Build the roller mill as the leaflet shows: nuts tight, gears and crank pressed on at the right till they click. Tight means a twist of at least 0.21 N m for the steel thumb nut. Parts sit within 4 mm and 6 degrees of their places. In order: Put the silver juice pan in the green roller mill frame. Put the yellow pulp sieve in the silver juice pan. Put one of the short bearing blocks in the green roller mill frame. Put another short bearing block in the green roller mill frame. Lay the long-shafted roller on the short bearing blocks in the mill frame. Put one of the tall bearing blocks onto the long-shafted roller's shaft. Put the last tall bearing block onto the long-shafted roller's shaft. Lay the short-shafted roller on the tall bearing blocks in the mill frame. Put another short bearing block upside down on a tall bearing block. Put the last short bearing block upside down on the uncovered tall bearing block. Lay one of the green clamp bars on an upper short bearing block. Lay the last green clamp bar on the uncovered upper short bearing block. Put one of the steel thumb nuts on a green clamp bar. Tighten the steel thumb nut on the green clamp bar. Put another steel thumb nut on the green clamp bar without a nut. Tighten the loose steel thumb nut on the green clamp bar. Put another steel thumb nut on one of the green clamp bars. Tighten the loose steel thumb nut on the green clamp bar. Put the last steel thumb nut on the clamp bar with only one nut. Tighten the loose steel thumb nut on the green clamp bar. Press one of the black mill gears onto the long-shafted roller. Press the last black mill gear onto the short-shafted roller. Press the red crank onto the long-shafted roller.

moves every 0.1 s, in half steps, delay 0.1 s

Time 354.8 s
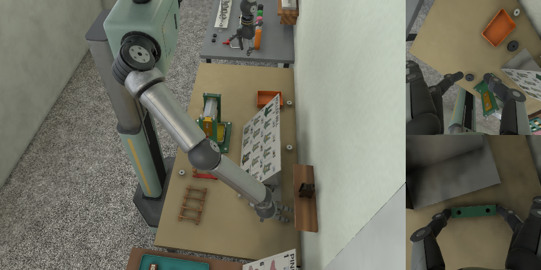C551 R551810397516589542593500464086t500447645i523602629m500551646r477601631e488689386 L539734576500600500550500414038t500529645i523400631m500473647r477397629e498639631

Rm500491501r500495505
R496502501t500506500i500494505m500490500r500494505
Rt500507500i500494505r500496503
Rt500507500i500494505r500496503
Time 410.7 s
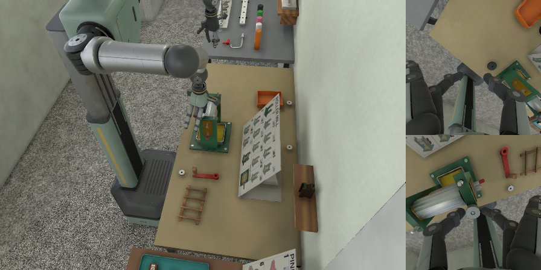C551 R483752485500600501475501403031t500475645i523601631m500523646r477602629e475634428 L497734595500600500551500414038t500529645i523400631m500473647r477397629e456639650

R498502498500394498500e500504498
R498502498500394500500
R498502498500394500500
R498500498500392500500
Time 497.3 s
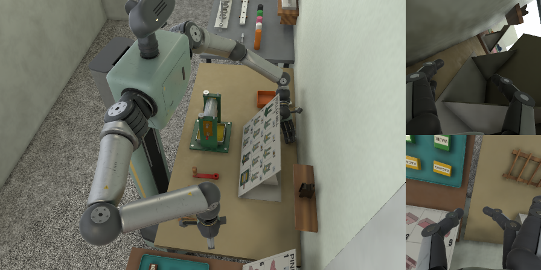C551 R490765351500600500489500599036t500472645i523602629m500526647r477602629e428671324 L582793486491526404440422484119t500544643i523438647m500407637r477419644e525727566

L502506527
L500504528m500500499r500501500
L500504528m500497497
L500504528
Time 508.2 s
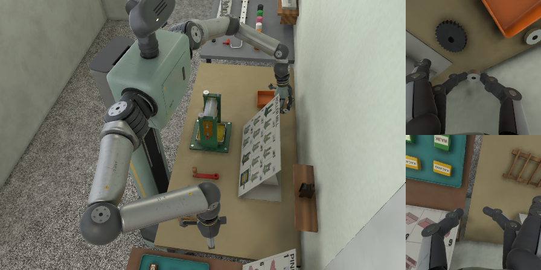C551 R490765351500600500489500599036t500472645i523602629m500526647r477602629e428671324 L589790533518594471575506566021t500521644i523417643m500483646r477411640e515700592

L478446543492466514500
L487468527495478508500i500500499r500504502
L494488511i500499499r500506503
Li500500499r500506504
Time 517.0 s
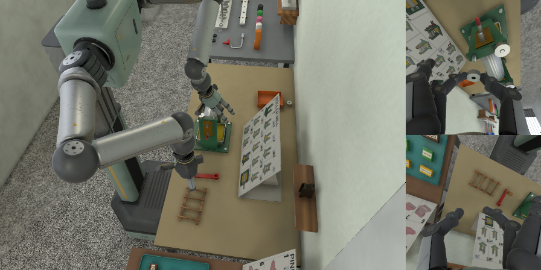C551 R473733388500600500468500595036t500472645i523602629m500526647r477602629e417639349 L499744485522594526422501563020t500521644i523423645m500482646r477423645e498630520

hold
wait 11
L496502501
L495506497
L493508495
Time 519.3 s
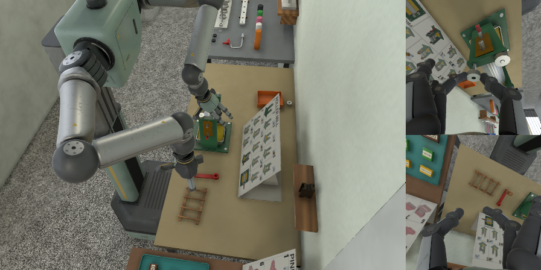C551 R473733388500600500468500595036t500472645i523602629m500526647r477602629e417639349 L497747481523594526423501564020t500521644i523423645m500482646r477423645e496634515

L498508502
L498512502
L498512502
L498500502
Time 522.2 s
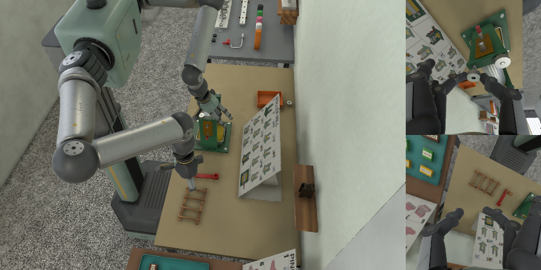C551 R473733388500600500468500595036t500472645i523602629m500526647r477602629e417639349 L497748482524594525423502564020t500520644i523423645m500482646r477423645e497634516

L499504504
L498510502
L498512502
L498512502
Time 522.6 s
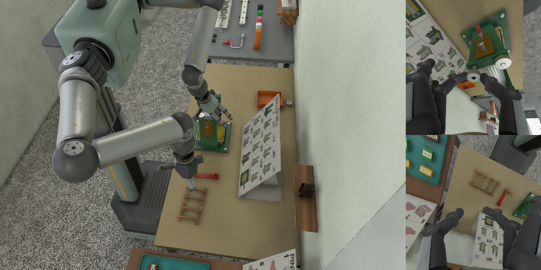C551 R473733388500600500468500595036t500472645i523602629m500526647r477602629e417639349 L497749482524594525423502564020t500520644i523423645m500482646r477423645e497635516

L498512502
L498514502
L498514502
L498510500
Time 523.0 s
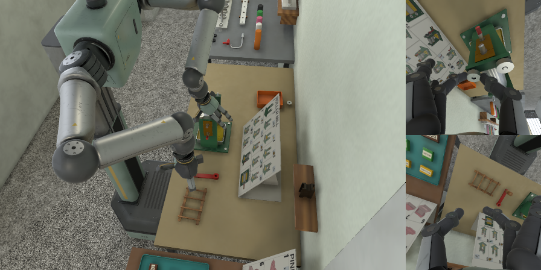C551 R473733388500600500468500595036t500472645i523602629m500526647r477602629e417639349 L497752482524594525423502564020t500521644i523423645m500483646r477423645e497637516

L498500502
hold
hold
hold
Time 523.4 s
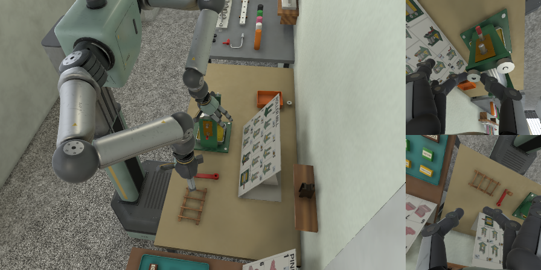C551 R473733388500600500468500595036t500472645i523602629m500526647r477602629e418639349 L497751482524594525423502564020t500521644i523423645m500483646r477423645e497637516

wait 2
L496502503489500508500t500493498m500512496
L499502504480500517500t500499500m500502500
L499504504477500522500t500501500m500499500e528510587
L499504504477500522500e525526593
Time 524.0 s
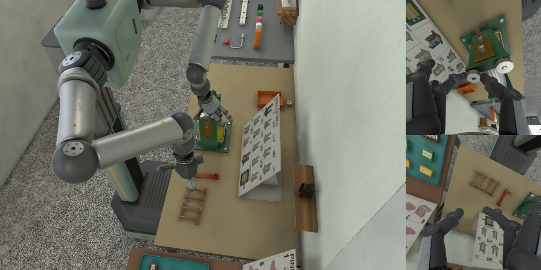C551 R473733388500600500468500595036t500472645i523602629m500526647r477602629e417639349 L497751482516597517423502563022t500521645i523423645m500482647r477423645e501637528

L499504504477500524500t500501500
L501504504479502521500t500501500m500500499
L499502504488502512500t500503500i500498499m500498500r500498499
Lt500503500m500498500
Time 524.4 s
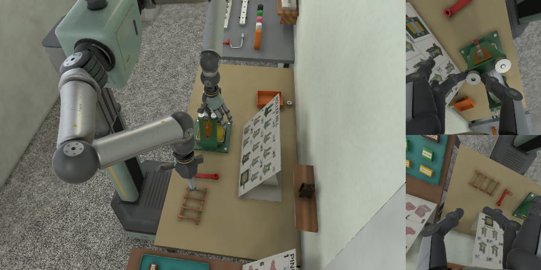C551 R473733388500600500468500595036t500472645i523602629m500526647r477602629e417640349 L497752483501600501423500564025t500523645i523423645m500480646r477422645e504641543

Lt500502500m500498500
Lt500500499
L500502502498498500500t500499500
L501500504t500500501i500490495m500499500r500489495
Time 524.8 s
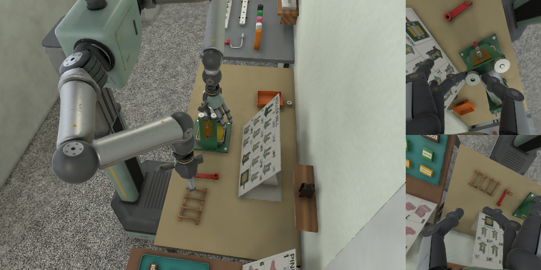C551 R473733388500600500468500595036t500472645i523602629m500526647r477602629e417640349 L497752482501600501423500564029t500524644i523421644m500478646r477421644e504641544

L499498504500498500500i500484491r500483490
Lt500501500r500485491
L498500502500494500500t500501500i500488492r500490493
L498500502500478500500i500491493r500492493
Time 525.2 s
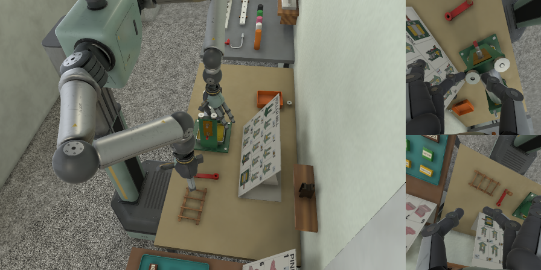C551 R473733388500600500468500595036t500472645i523602629m500526647r477602629e417640349 L497752483500600501422500563030t500525645i523407636m500477646r477405635e504641544

L498502502500466500500i500493494r500495495
L498502502500476500500i500495496r500496496
Lr500498498
Lr500495496
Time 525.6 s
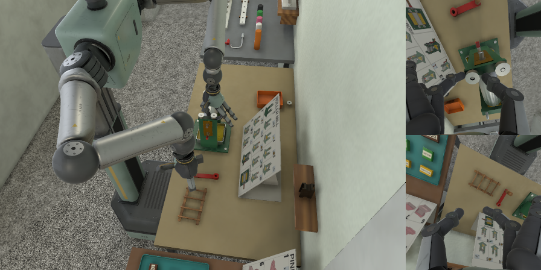C551 R473733388500600500468500595036t500472645i523602629m500526647r477602629e417640349 L497752483500600501412500548031t500525645i523398629m500477646r477402633e504643545

hold
Lt500498500m500501500
Lt500495500m500504500
hold
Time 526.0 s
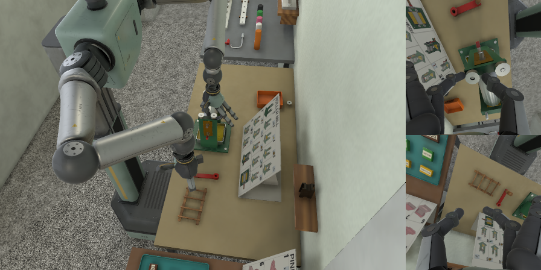C551 R473733388500600500468500595036t500472645i523602629m500526647r477602629e417640349 L497752483500600501412500548030t500524645i523397629m500477646r477399631e504643545

L498502502500502498500t500495500m500504500
L498502502500510498500t500499499m500503499r500499499
L498500502500546500500t500495498i500503503m500510497r500501501e499484494
L498500502500584502500t500490496i500506505m500518493r500504503
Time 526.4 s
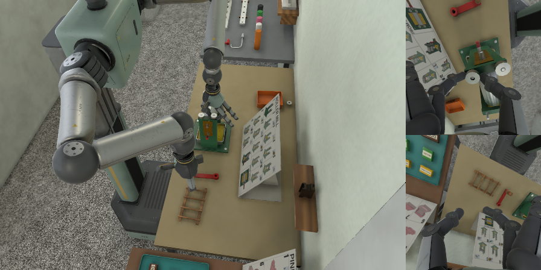C551 R473733388500600500468500595036t500472645i523602629m500526647r477602629e417640349 L497752483501600501416500555024t500521645i523397629m500479646r477399630e504641544

L496500501500602500500t500487495i500506505m500521491r500507506e498470486
L496500501500608500500i500506505r500507505
L496500503500608500500t500486495i500506505m500521492r500506505e495468483
L496500503500610502500i500506505r500507505
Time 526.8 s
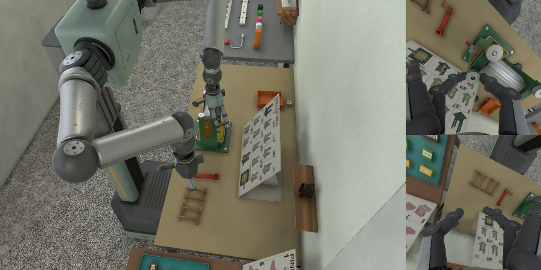C551 R474733388500600500468500595036t500472645i523602629m500526647r477602629e417639349 L497752483501600501478500597020t500519644i523404635m500481646r477406636e503635541

L496500503500608502500i500506504r500507504e493470483
L496500503500608500500
L496500503500608500500t500487495i500503502r500504502
L496500503500610500500i500504503r500506503e497488494
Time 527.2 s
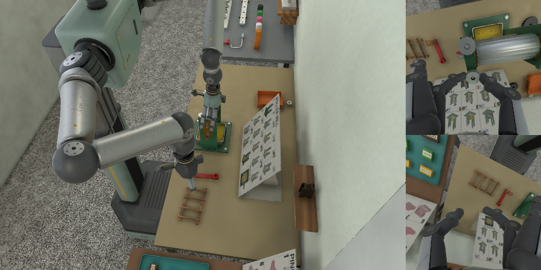C551 R473733388500600500468500595036t500472645i523602629m500526647r477602629e417639349 L497752483501600500556499583020t500519644i523411640m500481646r477414641e502629537

L496500503500608500500i500505503r500507503e501502504
L496500503500610500500i500502501r500506503
L496500503500610502500t500486495i500499499r500505502e500500502
L496500503500608500500i500501500
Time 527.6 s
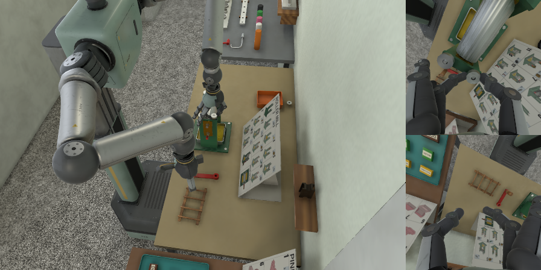C551 R473733388500600500468500595036t500472645i523602629m500526647r477602629e417640349 L497752483501600500599499515020t500520644i523415642m500482646r477420644e502629537

L496500503500610500500e500500502
L496500503500610500500i500504502e500500500
L496500503500608500500i500504502e500502502
L496500503500608500500e500500502
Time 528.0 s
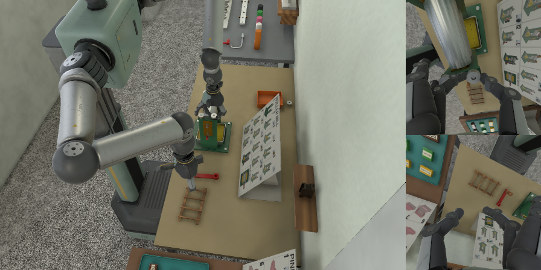C551 R473733388500600500468500595036t500472645i523602629m500526647r477602629e417640349 L497752483500600500579500438020t500520645i523417643m500482646r477423645e502629537

L496500503500608500500e500502502
L496500503500608500500i500503501e500500500
L496500503500610500500e500500500
L497500505500608500500e497496494
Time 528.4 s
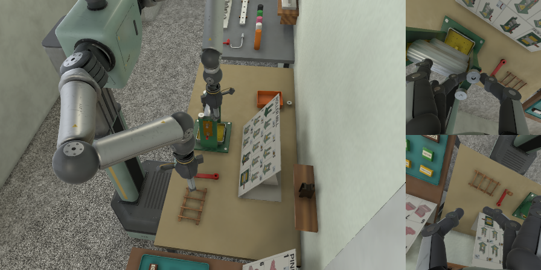C551 R473733388500600500468500595036t500472645i523602629m500526647r477602629e417640349 L497752483500600500508500400020t500520645i523420644m500482646r477423645e501629537

L496500503500608500500e500502502
L496500503500608502500
L497500505500608502500e500500500
L497500505500610500500
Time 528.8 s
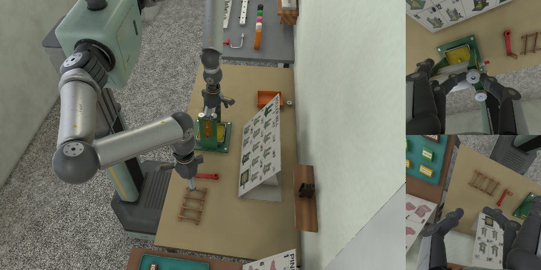C551 R473733388500600500468500595036t500472645i523602629m500526647r477602629e417640349 L497752483500600500433500425020t500520644i523421645m500482646r477423645e501628536

L497500505500610500500
L497500505500600500500
L497500505500564500500
hold
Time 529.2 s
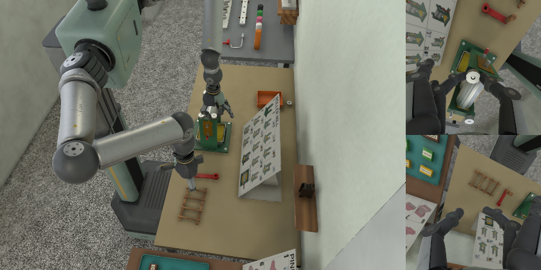C551 R473733388500600500468500595036t500472645i523602629m500526647r477602629e417640349 L497752483500600500400500492020t500519644i523421645m500481646r477423645e500624533

hold
hold
Lt500493498m500511496
L499500504500496500500t500499500m500501500
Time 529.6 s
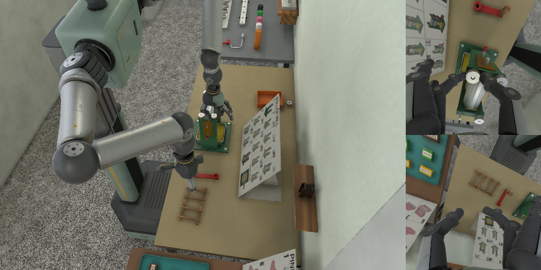C551 R473733388500600500468500595036t500472645i523602629m500526647r477602629e417640349 L497752483500600500400500496021t500519644i523421645m500481646r477423645e500624533

Lt500501500m500499500
L499500504500490500500
L498500502500456500500t500501500
L498500502500418500500t500501500i500498499m500500499r500498499
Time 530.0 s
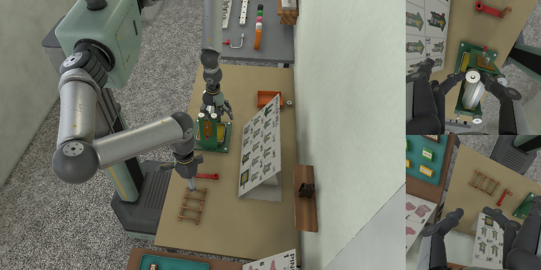C551 R473733388500600500468500595036t500472645i523602629m500526647r477602629e417640349 L497752483500600500402500482025t500521645i523421645m500479647r477423645e500625534

L498502502500398498500t500504500m500497500
L498502500500394498500
L498500500500396500500t500504499m500498500
L498502500500396500500t500502500i500492496r500492496
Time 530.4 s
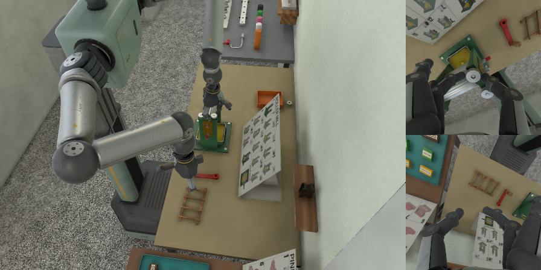C551 R473733388500600500468500595036t500472645i523602629m500526647r477602629e417640349 L497751483500600500443500418030t500524645i523420644m500476647r477421644e502632539

L498502500500394498500t500501500i500487493r500487493
L498502500500392498500i500486492r500482489
L498502500500394500500i500487491r500485490e504524515
L498502502500394500500i500491493
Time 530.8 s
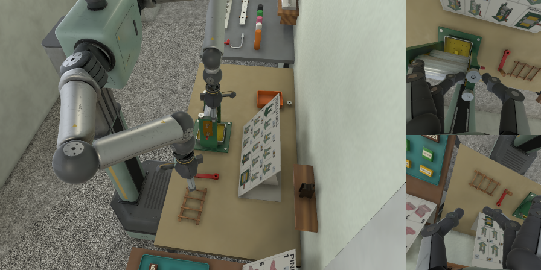C551 R473733388500600500468500595036t500472645i523602629m500526647r477602629e417640349 L497752483500600500519500402032t500526645i523404635m500476646r477404634e504638543

L498500500500394498500r500494495
L498502500500396498500i500496496
L498502502500396500500i500496496
L498502502500394500500e502524510
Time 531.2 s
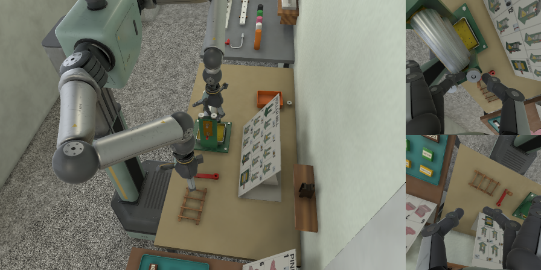C551 R473733388500600500468500595036t500472645i523602629m500526647r477602629e417640349 L497752483500600500584500446032t500526645i523401633m500476646r477398630e504645547

L496500501500392500500
L496500501500394500500
L498502502500394500500
L498502502500396500500e499516506
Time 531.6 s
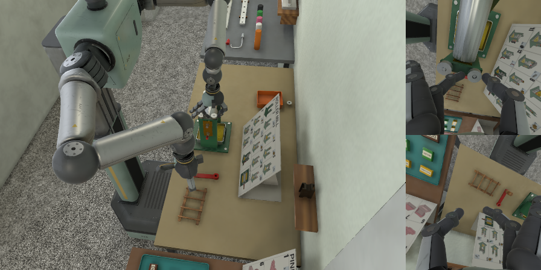C551 R473733388500600500468500595036t500472645i523602629m500526647r477602629e417640349 L497752483500600500597500524032t500526645i523401633m500476646r477398629e504651549

L498502502500396498500e500494498
L498502500500394498500
L498502500500394500500e501496494
L498500502500394500500e501492496
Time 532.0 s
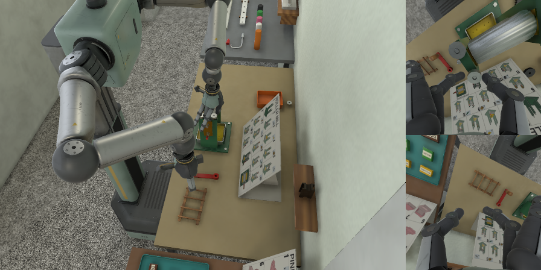C551 R473733388500600500468500595036t500472645i523602629m500526647r477602629e417640349 L497752483501600500551499586032t500526645i523401633m500476646r477398629e504651548

L498498502500394500500
L498500502500394500500e500494500
L496504503500394500500
L498500500500394498500e500496500
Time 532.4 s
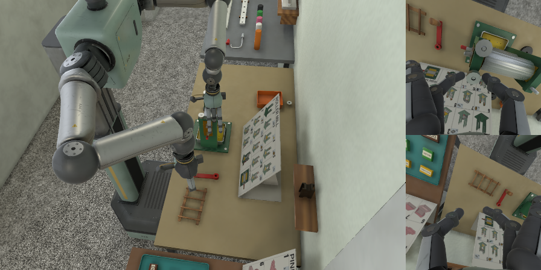C551 R473733388500600500468500595036t500472645i523602629m500526647r477602629e417640349 L497752483501600501474499597032t500526645i523401633m500476646r477398629e504651548

L498502502498394500500e500494502
L500500500498400500500
L498502502500438500500
L498502502500478500500
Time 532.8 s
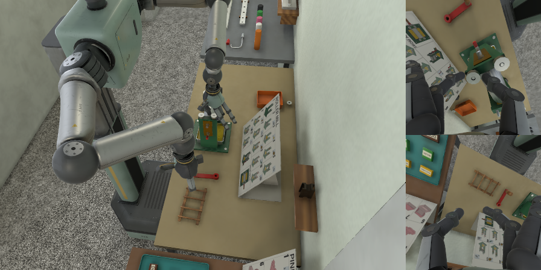C551 R473733388500600500468500595036t500472645i523602629m500526647r477602629e417640349 L497752483500600501420500560032t500526645i523401633m500476646r477398629e504652549

hold
hold
L496502503500502500500t500499500m500502500
Lt500495500m500505500
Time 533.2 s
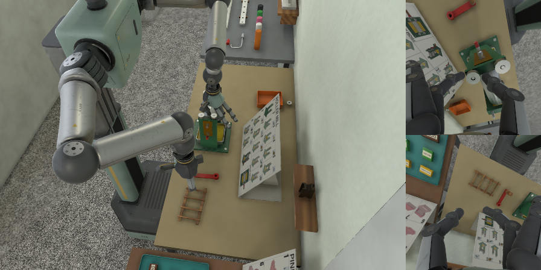C551 R473733388500600500468500595036t500472645i523602629m500526647r477602629e417640349 L497752483500600500419500559031t500525645i523401633m500476646r477398629e504652549

L498500502500504500500
L498500502500510500500m500505500
L498502502500544500500t500496500m500499500e501482494
L498502502500580498500t500497499i500497497m500507498r500501501
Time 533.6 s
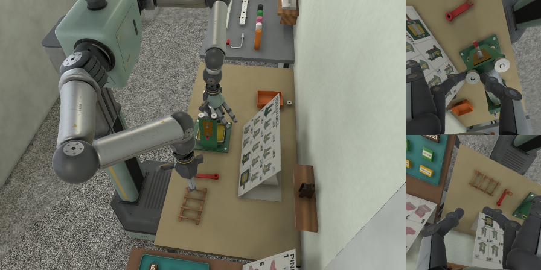C551 R473733388500600500468500595036t500472645i523602629m500526647r477602629e417640349 L497752483500600501429500570024t500521645i523401633m500479647r477398629e504650548

L498500502500600500500t500492497i500499499m500515494r500505504
L498500500500604500500t500487495i500503502m500523491r500506505
L498500502500606500500i500505504r500506505e500470490
L498500502500606500500t500485494i500505504m500521491r500506505
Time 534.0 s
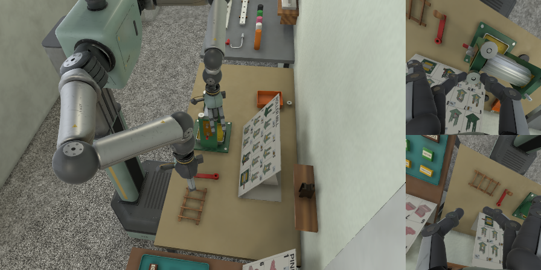C551 R473733388500600500468500595036t500472645i523602629m500526647r477602629e417640349 L497752483501600500498500600021t500520645i523407637m500482646r477403634e504645546

L498500502500604500500i500503502r500507505
L498500502500604500500r500507505e498468488
L498500502500606500500i500502501r500507504
L498498500500606500500i500503502r500507504
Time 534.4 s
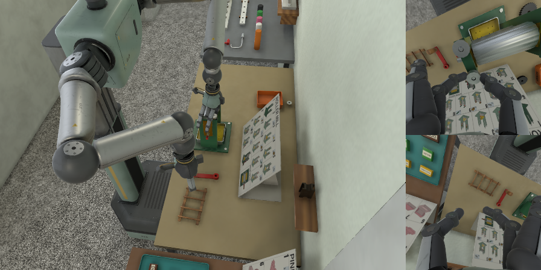C551 R473733388500600500468500595036t500472645i523602629m500526647r477602629e417640349 L497752483501600500570499571021t500520644i523410639m500482646r477411639e504639543

L498500500500604500500i500504502r500507504e496470484
L498500500500606500500i500504502r500507504
L498498500500606500500
L498498500500606500500i500504502m500521492r500504502e493468481
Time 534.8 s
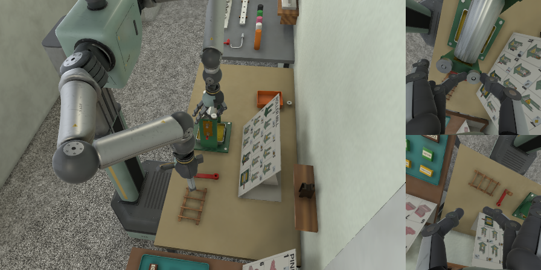C551 R473733388500600500468500595036t500472645i523602629m500526647r477602629e417640349 L497752483501600500600499500021t500520644i523415642m500482646r477419644e503633540

L496500501500604500500
L496500501500606500500i500504502e496484488
L496498501500606502500
L496500501500606502500t500486495i500503501r500502500e500498500
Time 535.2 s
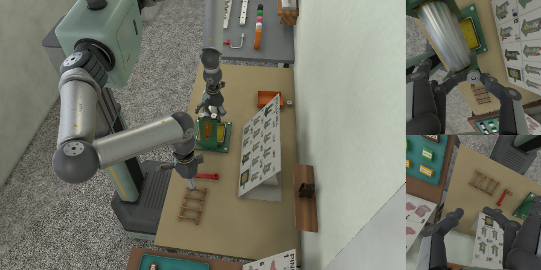C551 R474733388500600500468500595036t500472645i523602629m500526647r477602629e417639349 L498752483500600500570500429021t500520644i523419644m500482646r477421645e502629537

L494500501500606500500e500500502
L494498501500604500500i500503501m500521491r500501500e500500502
L494500501500606500500e500498500
L494500501500606502500e500500502
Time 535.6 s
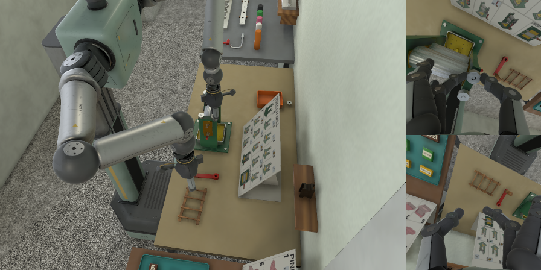C551 R474733388500600500468500595036t500472645i523602629m500526647r477602629e417640349 L498752483500600500498500400021t500520644i523422645m500482646r477422645e502629537

L494498503500604502500e500498502
L494500503500604500500e500498502
L492500503500606500500e500498500
L493498505500606502500e494484489
